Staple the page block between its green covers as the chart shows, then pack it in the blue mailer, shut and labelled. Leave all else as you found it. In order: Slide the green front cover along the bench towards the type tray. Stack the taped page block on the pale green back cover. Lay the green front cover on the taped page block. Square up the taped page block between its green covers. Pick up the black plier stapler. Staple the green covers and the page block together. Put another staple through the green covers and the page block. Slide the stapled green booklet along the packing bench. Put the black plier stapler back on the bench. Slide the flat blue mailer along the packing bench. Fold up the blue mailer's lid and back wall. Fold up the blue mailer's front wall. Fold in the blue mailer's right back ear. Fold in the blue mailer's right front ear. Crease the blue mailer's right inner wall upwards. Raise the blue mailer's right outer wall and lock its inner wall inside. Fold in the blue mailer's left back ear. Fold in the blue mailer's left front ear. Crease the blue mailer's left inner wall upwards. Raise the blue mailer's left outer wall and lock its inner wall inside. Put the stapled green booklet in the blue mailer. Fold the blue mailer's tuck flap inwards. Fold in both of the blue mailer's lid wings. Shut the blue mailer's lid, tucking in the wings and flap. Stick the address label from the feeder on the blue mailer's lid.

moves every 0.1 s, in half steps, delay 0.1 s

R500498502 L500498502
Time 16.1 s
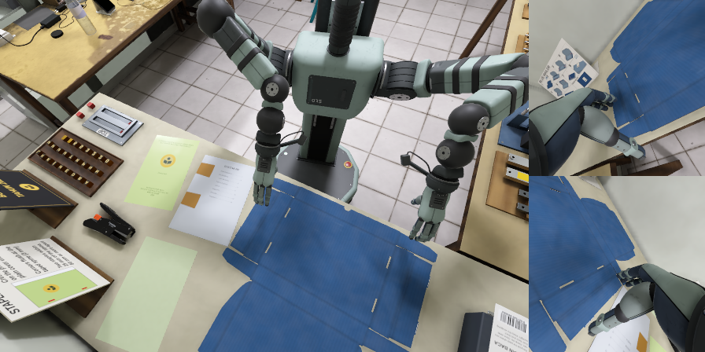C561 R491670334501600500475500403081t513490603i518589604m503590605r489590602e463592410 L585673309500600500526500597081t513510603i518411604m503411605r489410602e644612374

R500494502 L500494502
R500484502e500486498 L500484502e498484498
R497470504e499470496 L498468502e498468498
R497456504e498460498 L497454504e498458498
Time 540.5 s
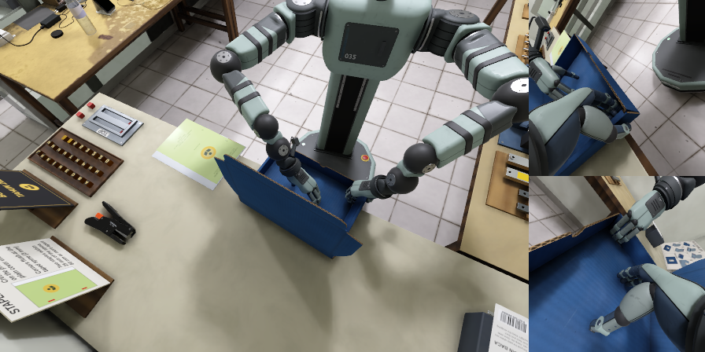C561 R519698342502600496578496437081t513492603i517589604m503588605r490590602e462629412 L563697335522597488584475451024t513475604i518439605m504437605r490437602e625612352

Rm501480502
hold
hold
hold
Rm501481503
hold
Lt500499500
hold
hold
Rm501481503
hold
hold
hold
hold
hold
Rm501482503
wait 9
Lm499505499
Rm501483503
hold
Li500503500m500503500r500501500
L501500494503498507500t501500500i500501500m500501500r500501500
L501500494507498511500t500501500i500499500m500499500r500499500
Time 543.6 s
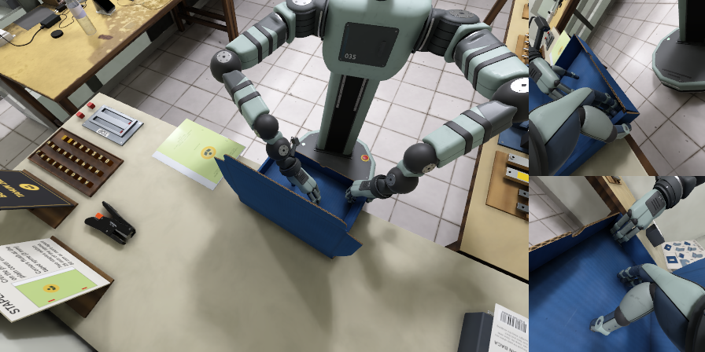C561 R519698342501600496577497437081t513493603i517589604m504589605r490590602e462629412 L563697335522597488584475451025t513475604i518438605m503437605r490437602e625612352

L499498496508498515500
L497498495508500515500t500502500m500499500r500499500
L494498497506500515500t500502500i500500499r500499500
L495498495506498513500t500504500i500497499m500497499r500496500
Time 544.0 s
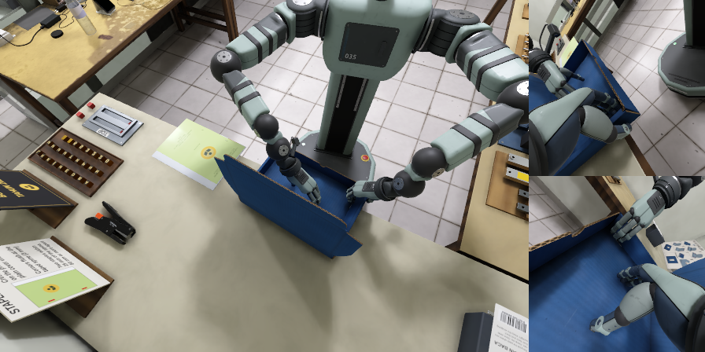C561 R519698342501600496577497437081t513493603i517589604m504589605r490590602e462629412 L563697335514599493585485450029t513476604i518436606m504434606r490435602e629614352

Lt500509500i500496500m500496499r500495500
Lm500496499
Rm500484503 Lt500507500i500498500r500498499
Li500499500m500499500r500501500
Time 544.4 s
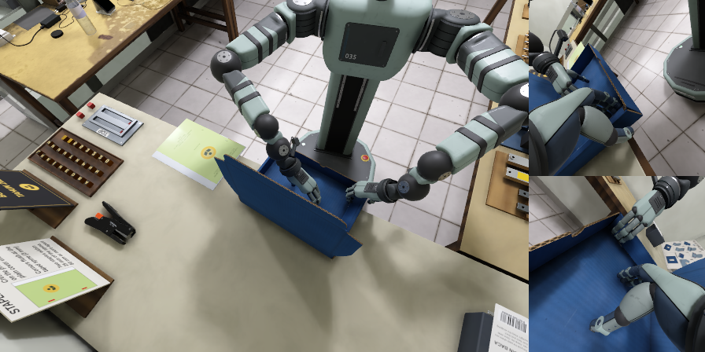C561 R519698342501600496577496437081t513493603i517589604m504589605r490590602e462629412 L562696335508600496586491451041t513484604i518431605m504429604r490430602e631615352

L498502500m500500501
Li499501501m500501501
hold
Rt500501500 Li499500500m499500500
L498504498500500498500t500496501i500499500
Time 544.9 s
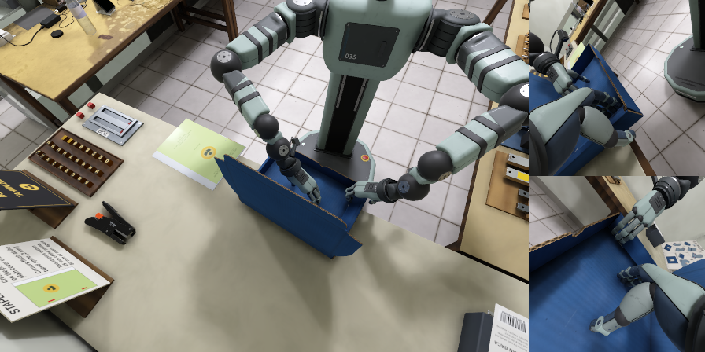C561 R519698342501600496577497437081t513493603i517589604m503589605r490590602e462629412 L562696335508600496586491451045t513487604i517430606m504429605r490431602e631615352

Rm501485503 L498506500499500496500r500500499
L498508500497500495500t500496500
L500508500497500495500t500496500i500499500m501500500
L500506498499500496500t500496500r500500501
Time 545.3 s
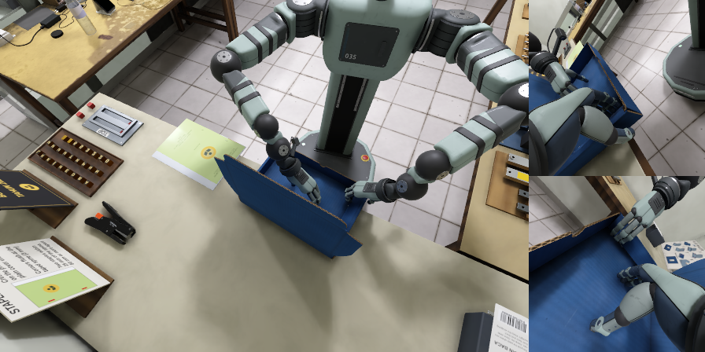C561 R519698342501600496577497437081t513493603i517589604m503589605r490590602e462629412 L562697335510599495586489451042t513483605i517429606m503429605r490431602e630615352

L502502498r500500501
L502502498t500497500i500499500
L504502499t500497500
Lt500496500r500501500
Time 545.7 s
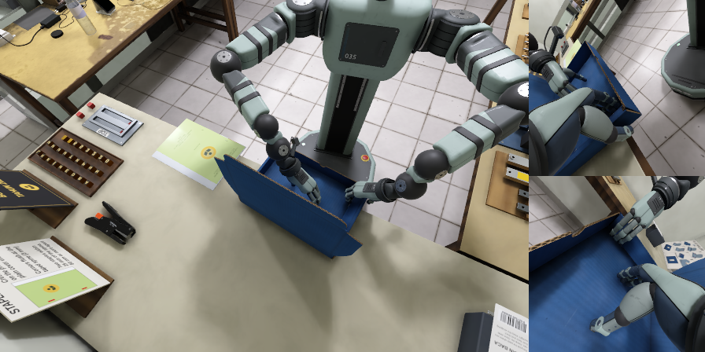C561 R519698342501600496577497437081t513493603i517589604m503589605r490590602e462629412 L563697335511599494586487451038t513479605i517428606m504428605r489429602e630615352

L503502496500500498500i500499500r500501500
L503502496t499497500i500498500m499500500r500501500
Lt499497500r500501500
Lr500501500
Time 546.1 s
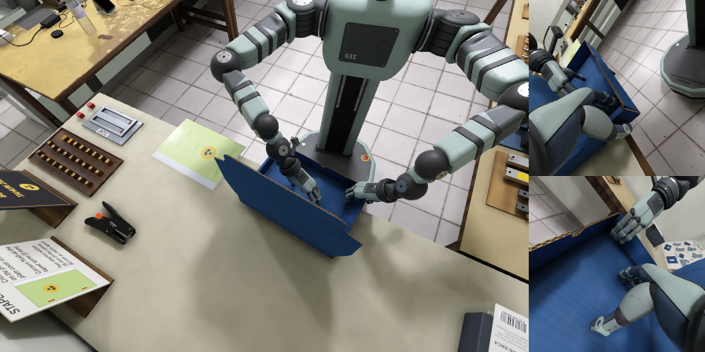C561 R519698342501600496577497437081t513493603i517589604m503589605r490590602e462629412 L563697335512599494586487451036t513475605i517427606m503427605r489428602e630614352

Lt500497500i500498500r501500500
Lt500497500m501500500
Lt500496500
Rm500486504 Li500498500
Lt500499499i501500500m500501500
Lt501494497i500504500m500503500r500501500
Lt501492497i500505500m500504500
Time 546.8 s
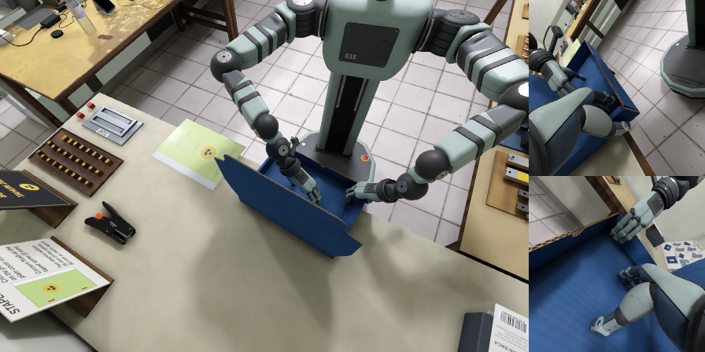C561 R519698342501600496577496437081t513493603i517589604m503590605r490590602e462629412 L563697335512599494586487451034t512471605i518424606m504426605r490427602e630614352

Lt501492497i500504500r500502500
R492544515 Lt501491497i500503500m500504500
Rm501486503 Lt501491497i500503500r500503500
L496502499t501490497i500504500m500504500
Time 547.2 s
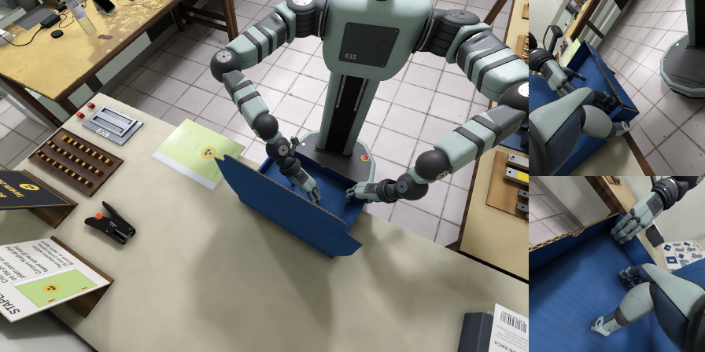C561 R519698342502600496578496437081t513493603i517589604m503590606r490590602e461629412 L563697335512599494586486451030t513470604i518428606m504427605r490427602e630614352

R492542517 Lt501489496i500504500m500504499r500503500
Lt501487496i500505500m500505499r500503500
Lt501486495r500503500
Lt501485495i500505500m500504500r500503500
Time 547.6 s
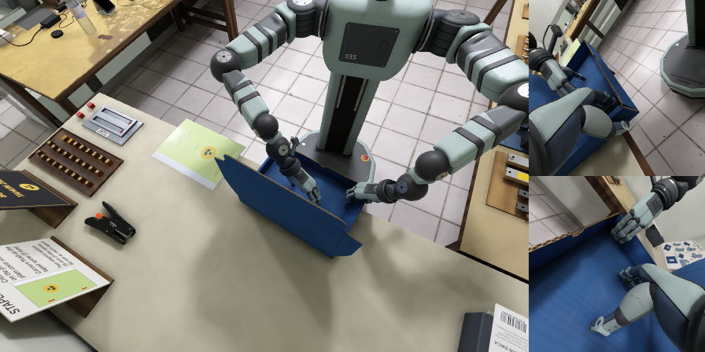C561 R519698342501600496577496437081t513493603i517589604m503590606r490590602e461629412 L564698334512599494586486451027t513469604i518430606m504429605r490429602e630615352

Lt502484494i500506500m500505500r500504500
Rm501486502 Lt502483493i500507499
Lt502482492i499507499m500506499r500504499
Lt502480492i499507499m500506499r500504499
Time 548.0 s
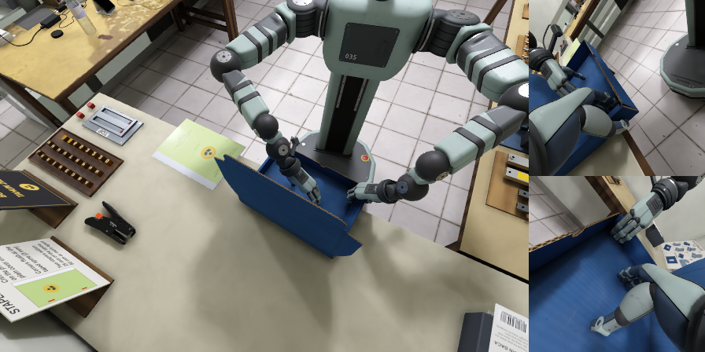C561 R519698342501600496577496437081t513493603i517589604m503589605r490590602e461629412 L564698334512599494586486451022t513467603i518433606m504431605r490432602e630614352

Rm501487503 Lt502479491i500507499
Lt502478490i500508499r500504500
Lt503477489i500508499m500506499
Lt503476489i500509499
Lt503475488m500507499r500504499
Rt501500500 Lt503475487i499510498r500505499
Lt503474486
Lt504473485i500511498m500508498
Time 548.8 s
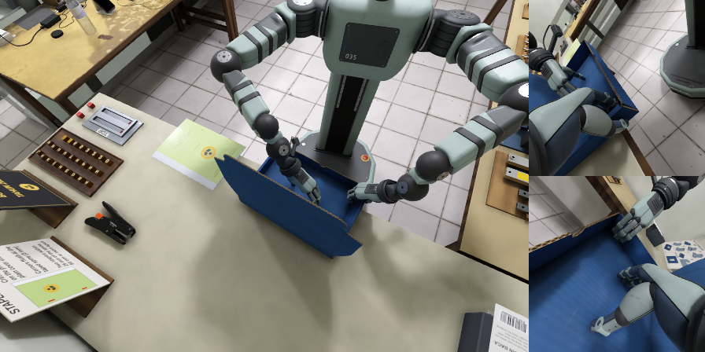C561 R519698342501600496577497437081t513493603i517589604m503590605r490590602e461629412 L564698334512599494586487451021t513467604i517434605m504432605r489433602e630614352

Lt504472485
hold
hold
hold
Rm501487504
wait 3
Rt502500500 Lr501505500
hold
hold
R492542515
hold
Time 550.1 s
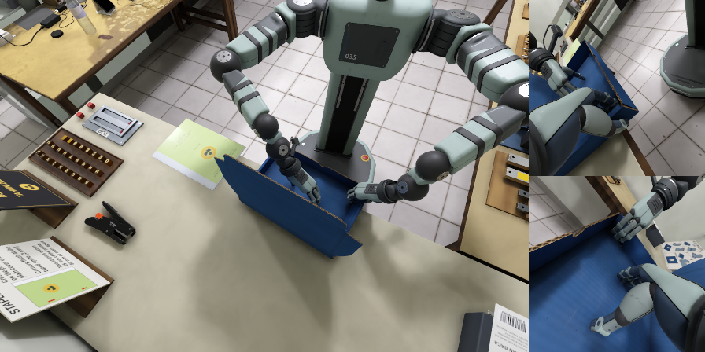C561 R519698342501600496577496437081t513494603i517589604m504590605r490590602e461629412 L564698334512599494586487451020t513467604i518435605m504433605r490433602e630614352

hold
hold
Lr500505499
hold
Rt501500500
Rm500486503
hold
hold
hold
hold
hold
hold
Rm501487503
hold
hold
hold
Rm500487503
hold
hold
hold
Rm500488503
Li499510499
Lt504473486
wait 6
Rm501488503
hold
L494500501501500504500
L496500499505500511500t503473486
L498498500508500515500
L498498500510500518500
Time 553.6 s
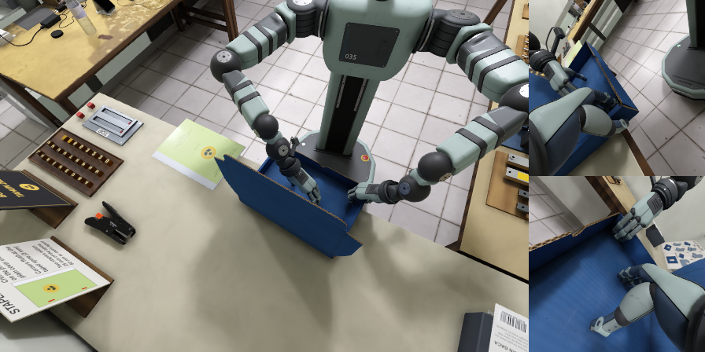C561 R519698342501600496578497437081t513493603i517589604m504590605r490590602e461629412 L564698334508600496586491450020t513466604i517435605m504433605r490434602e631615352

L498498498510500518500
L498496498511500520500i500510498r500505499e522528503
L496496497508500515500
L496496499
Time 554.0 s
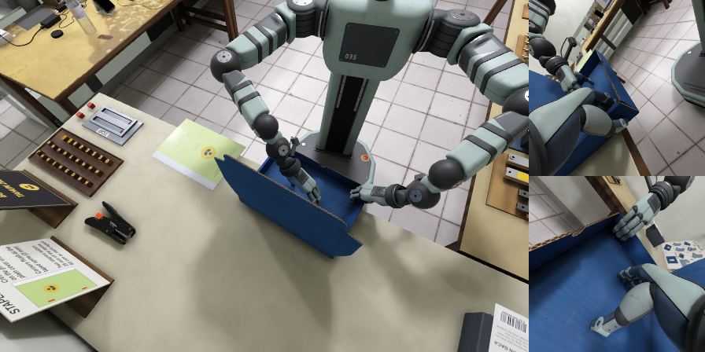C561 R519698342501600496577496437081t513493603i517589604m504590605r490590602e461629412 L564697334496600503587505450018t512465603i517435605m504434604r490434602e636620352

Rt500501500
Rm500489503 Lt504476487
hold
hold
Rt501500500 Lm499506498
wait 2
Lm500506499r500505499
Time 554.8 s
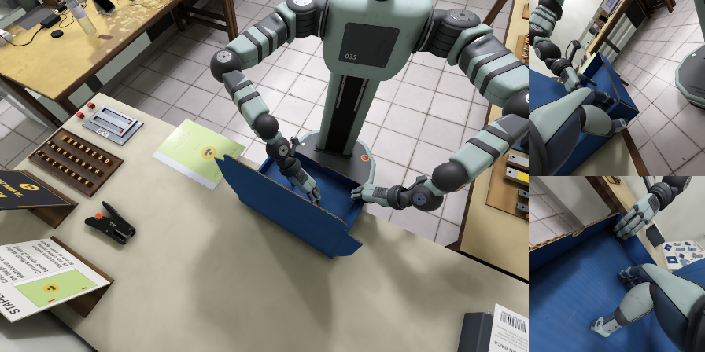C561 R519698342501600496578496437081t513493602i517589604m503590605r490590602e461629412 L564697334493600505586508450017t512465603i518436605m503434604r490434602e637621353

hold
hold
hold
hold
hold
Rm500488504
hold
hold
hold
hold
hold
hold
Rm500489503
hold
hold
hold
hold
hold
Rt502500500
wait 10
Lt503476488
hold
hold
hold
hold
hold
Rm501489503
hold
hold
Lm501506498
R492542517
hold
hold
Rm500489503 Lm500506499
hold
hold
hold
hold
hold
hold
hold
hold
Lt504477488
hold
hold
hold
Rt502500500
Rm500489504
hold
L494500501495500493500
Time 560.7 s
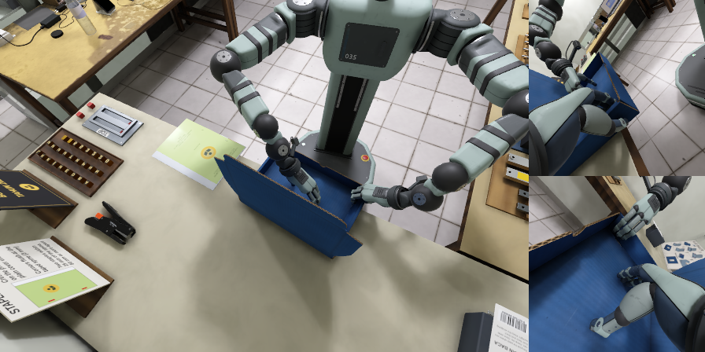C561 R519698342501600496578496437081t514493602i517589604m504590605r490590602e461629412 L564697334493600505586508450017t513465604i518436605m504435604r490434601e637621353

L492502501490500482500
L492504501487500478500
Rm500488503 L492508501487498478500
L494512501487498476500t503475487m500505499
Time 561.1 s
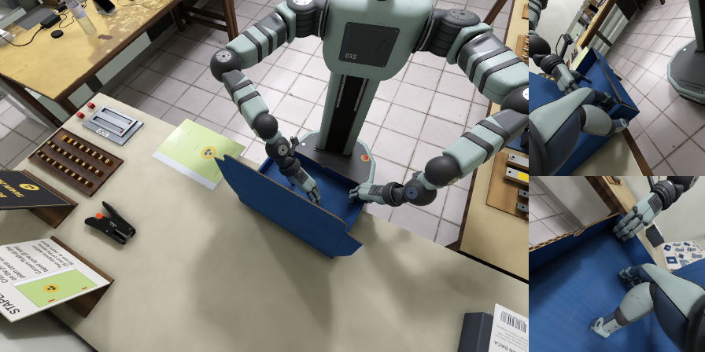C561 R519698343501600496578496437081t514494602i517589604m503591605r490590602e461629413 L564697334504600498586495450018t513466604i518437605m504435604r490436601e634618352

L494514501487500476500t503474486r500503500
Rm500487503 L496518499488500474500
L498520500488498474500
Rm501487503 L498522500486498474500t504469483i499509499m500505500r500502501
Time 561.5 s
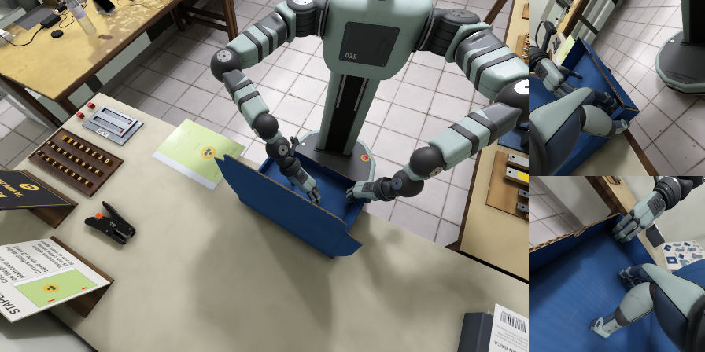C561 R519698343501600496578496437081t513493602i517589604m503591605r490590602e461629412 L563697335519598489584478451020t513469605i518438604m504435603r490436601e627613351

L500524498488498474500
L503524496491498480500
Rm501486503 L505524495496498487500i500507500r500501500
R492544513
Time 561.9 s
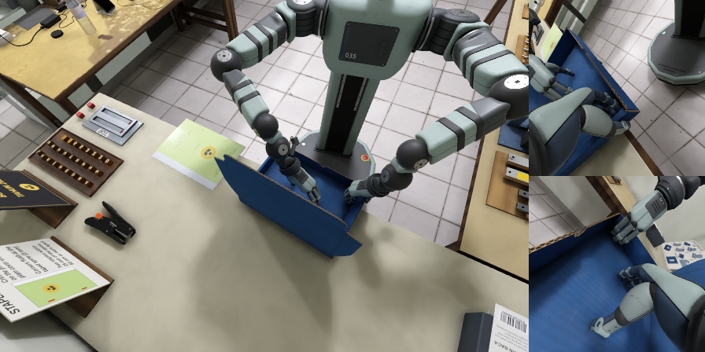C561 R519698343501600496578496437081t513494602i517589604m503591605r490590602e462629412 L563697335528594482582467453021t513470605i517439604m504435602r490436601e621611352

Rt503500500
R492544513m502486503
Rm502485503
hold
hold
hold
Rm501484503
hold
hold
hold
hold
Rm502483503
hold
hold
hold
hold
hold
Rm501482503
hold
hold
hold
hold
hold
Rm501481503
Rt502500500
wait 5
Rt501501501
Rm502481503
hold
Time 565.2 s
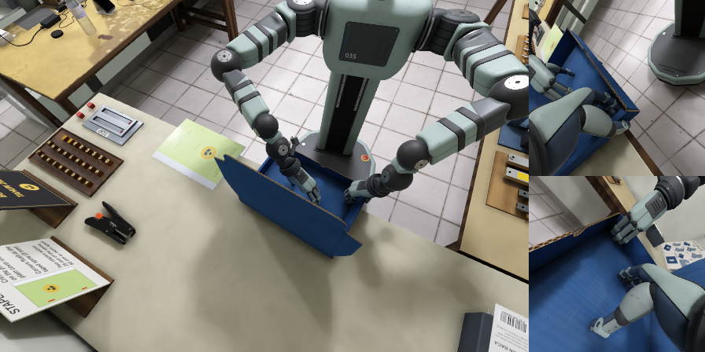C561 R519698343501600496577496437081t514493602i517589604m503590605r490590602e462629412 L563697335527595483582468452021t513470605i518438604m504435602r490436601e621611352

Rm502481503
hold
hold
hold
Rm501480503
hold
hold
hold
Rm502480503
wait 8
L507520495499498492500
Rm502479503 L507516493501498496500
L507514493502496498500
